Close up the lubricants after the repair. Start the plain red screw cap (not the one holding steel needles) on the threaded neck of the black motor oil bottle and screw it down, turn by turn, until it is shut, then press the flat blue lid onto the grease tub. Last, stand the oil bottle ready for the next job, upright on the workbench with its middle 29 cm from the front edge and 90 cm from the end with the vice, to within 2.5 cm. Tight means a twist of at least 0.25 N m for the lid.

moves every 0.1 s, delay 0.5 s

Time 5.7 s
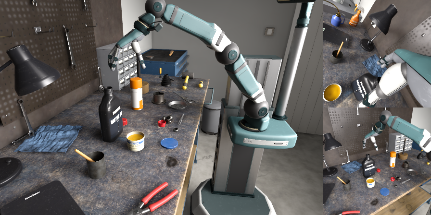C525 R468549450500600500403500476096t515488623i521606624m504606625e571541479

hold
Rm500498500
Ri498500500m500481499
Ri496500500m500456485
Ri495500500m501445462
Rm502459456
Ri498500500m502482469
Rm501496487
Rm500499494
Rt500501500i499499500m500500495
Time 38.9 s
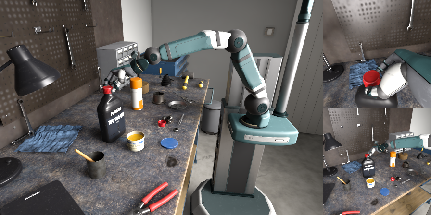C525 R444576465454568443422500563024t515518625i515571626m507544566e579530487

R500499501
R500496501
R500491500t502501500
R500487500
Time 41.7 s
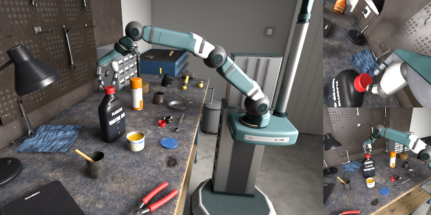C525 R444569464492599508403494474017t515525624i515568626m506544574e558546482

hold
R501500499
R502500498
R503501497
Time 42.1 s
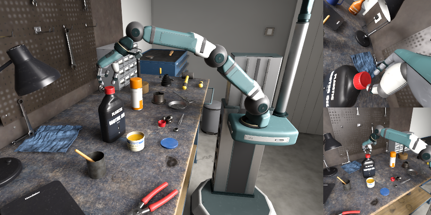C525 R443569464487598517408495461017t515524624i515569626m506544574e559545482

R503501497500499500500
R503500497
R503500496
R503502497
R502505498
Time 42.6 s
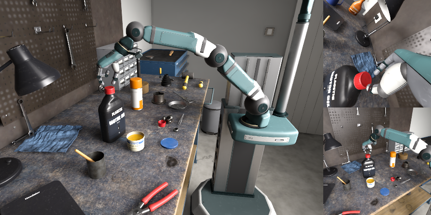C525 R444569464487598517408495461017t515524624i515569626m506544574e560545482

R501508499
R500509500
R500508500499501500500
R499510501497504498500
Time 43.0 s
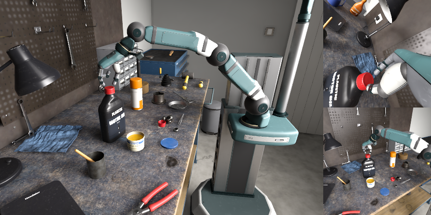C525 R445569462487598517408495460017t515524624i515569626m506544574e561543481

R497510502492510496500
R497510503487516495500t502499501
R497510504485520495500
R497510504484520496500t503499501
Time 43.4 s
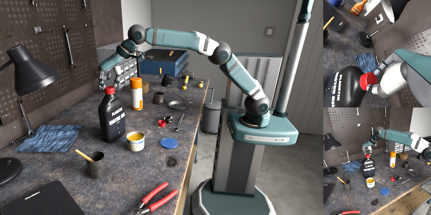C525 R446571462487598517408494460016t515525624i515569626m506544574e563542481

R498510504484521497500t504498501
R498509505484520498500
R498504503488515499500t505498501
R498498502i499499499
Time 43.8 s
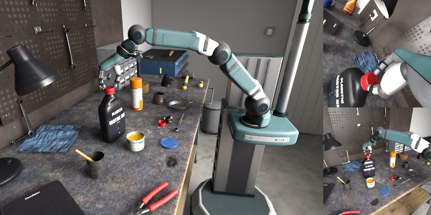C525 R446571462491599507404493474016t513525624i515569625m506544574e562542482

R498495499505494500500t505498501
R499493497514483500500
R500494497521474502500t500501500i500501501
R501498497523471504500t498501500
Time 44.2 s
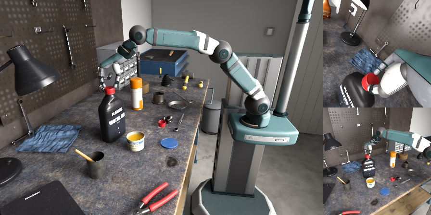C525 R446571463493599486400494505016t513526624i516570626m506544574e564541483

R502500496520475505500t497501499
R501500497515481504500
R501500498508490502500
R500500499503497501500
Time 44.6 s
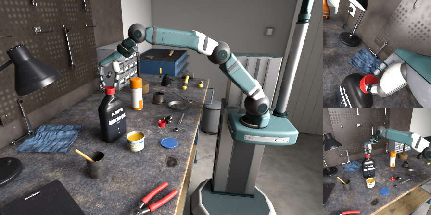C525 R445570462495599491400495498018t518523625i515568625m506544574e562543483

hold
R500500500500500500500
hold
R501501500
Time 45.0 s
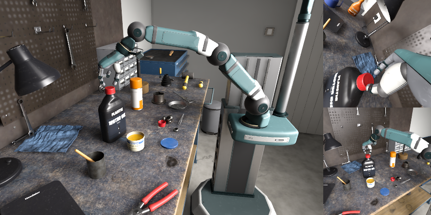C525 R446569462487598517408495461017t515524624i515570626m506544574e562543481

R502502499
R502505499
R501508500
R500510500
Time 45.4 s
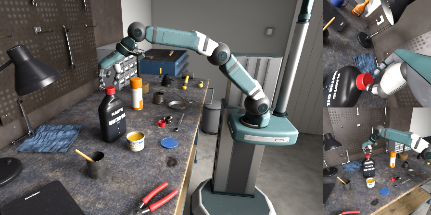C525 R445569462486597519410495458017t515524624i515570626m506544574e562543481

R500511500
R499513500
R498516500t501499501i500498499
Rt502499501
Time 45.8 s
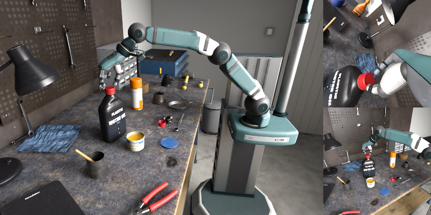C525 R446570462486597519410495458017t515524624i515570626m506544574e563542481

Rt502498501i500496499
Rt502503500i501491499m500500499
R497515500499501498500m501500497
R497515500496505497500t502504500
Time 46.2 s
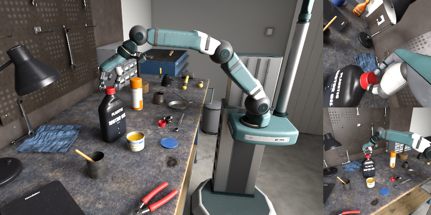C525 R446572462485597519410494458017t514526623i515571626m506544574e564541481

R496515501492510496500t503505499i502490498m500500497
R496515502491512495500t503506499i502489498m500500497
R496515502490513495500t504507499i502488498m500500497
R496515502490513495500t504508499i501488498m500500497
R497515502490513495500i501488497
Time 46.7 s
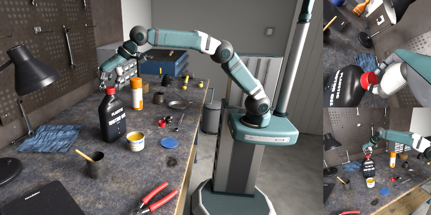C525 R447572462485597518409494458016t513526623i514571625m506544573e564541481

R497516502490514496500t506510499i501487497m500500498
R497516503490513497500t507511498i501486496m500500497
R498516503494509497500t508510499i501487497
Rt509508499i500488497m500501498
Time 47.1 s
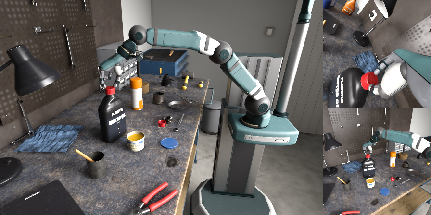C525 R446572462491599507404493474015t510527623i516569625m506544569e563542482

Rt509507500i500488497m500501498
Rt509506500i500489497
Rt509505500
R497514502t509503501i499492499m500499502
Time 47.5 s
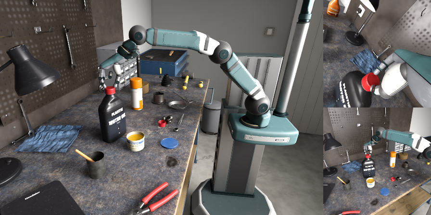C525 R446572462493600494401493493014t507528622i516569625m506544566e563541482

R497512501t509497502i499498500m500499507
R498506501500501497500t509494502i499503500m500500508
R500499500500501496500t509494502i498504500m500500506
R507490498500500497500t509493502m500500505
R518483495501498498500t507495501i499503500m500500502
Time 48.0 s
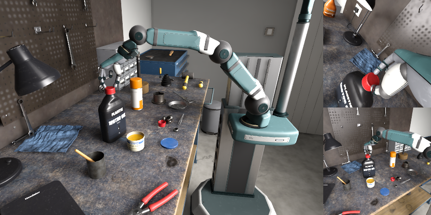C525 R446572462494600492400493495014t506528622i517569625m506545563e563541483

R533481492501496498500t502498500i500501500m500500502
R544487489502495499500t499501500
R553492486502493500500i500499500
R559495485502492500500
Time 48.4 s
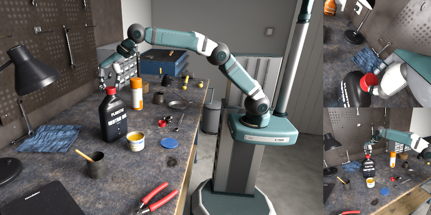C525 R447571462498600493400497496019t513523624i515571625m506544571e562543482

R561499484502492500500
R559502484502491500500
R554507485502491500500
R547513487502492500500
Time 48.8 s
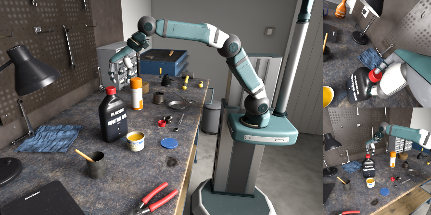C525 R462565458499600495401499489023t516521625i515573625m507544574e573534482

R536523490501494500500
R526531492501496499500
R516538494500498499500
R510543496500498499500
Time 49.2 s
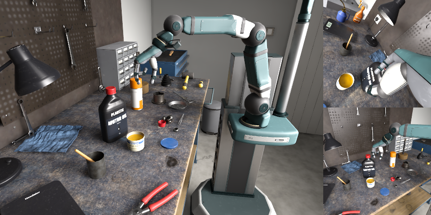C525 R487564452498600498403498477022t516521625i515572625m507544574e598523485

R509546497
R508546497500499500500
R508546498500499500500
R508545498500499500500
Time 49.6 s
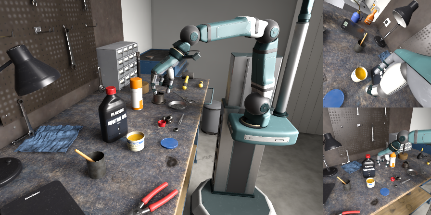C525 R501575448498600500405498469021t516521625i515572625m507544574e612520488

R508544498
R507541498500499500500
R506534498
R505525498
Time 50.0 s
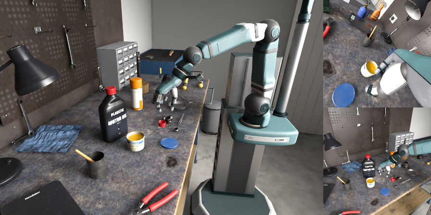C525 R505595447498600500406498467021t516521625i515572625m507544574e613520488

R503516499
R501508500
hold
hold
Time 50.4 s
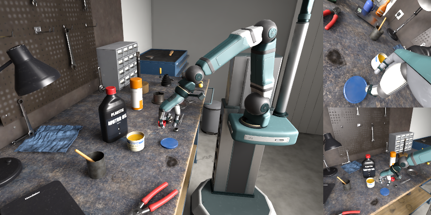C525 R508613446498600500406498466021t516521625i515572625m507544574e610521487

hold
Rt499499500i500502500m500500501
Rt499492501i501510502m499499511
Rt499480501i501520501m498514534
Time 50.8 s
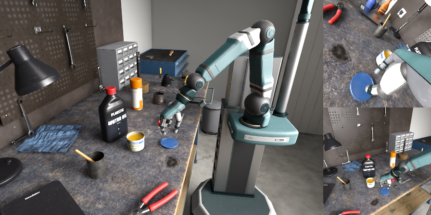C525 R509619446498600499406498466021t516521625i515572625m507544574e607521486

Rt500472499i502527499m497544547
Rt500475497i505522497m498558537
Ri505513497m500542517
Rm501522501
Rm500511499
hold
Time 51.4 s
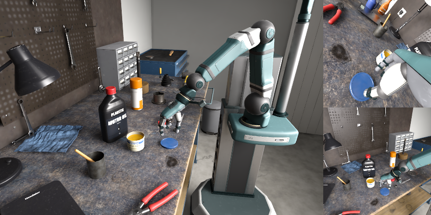C525 R509619446498600499406498466044t515509626i516587627m505548599e607521486

Rm500504500
hold
hold
hold
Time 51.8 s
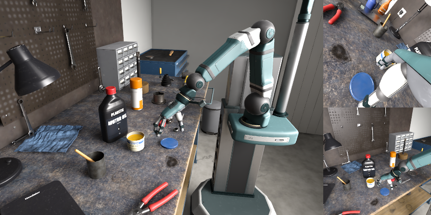C525 R509619446498600499406498466096t515489623i521601626m504600625e607521486

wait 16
R500503500t500506502i500502499m500499500
R500507500t501510503i500499500m500498500
R500516500t500503501m500495500
R499522501t500506502m500498501
R499523501t500512502i500498501m500497501
R500521501t500519502i500494501m500495501
R500516500t501517501i500493501
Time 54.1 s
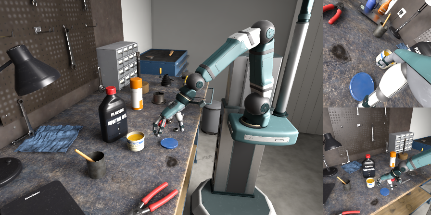C525 R509619446498600499406498466096t515489623i521601626m504606625e607521486

R500512500m500496500
R500511500t500484497i501510497m500502499
R499511500t501481496i501512497
Rt501481496i501511497
